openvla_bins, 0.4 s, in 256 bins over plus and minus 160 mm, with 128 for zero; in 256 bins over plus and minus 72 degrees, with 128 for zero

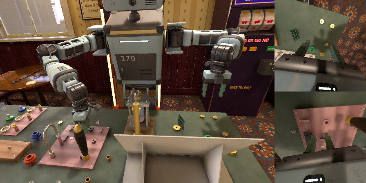R -254 186 746, 5 88 47, 4 47 -88, 29. L 384 12 752, 5 88 47, 99 2 -13, 70. Base. Camera 1346, -5 -88 -47

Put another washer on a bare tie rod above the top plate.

109 147 125 130 141 135 66 128 128 128 128 128 128 161 128 128 128
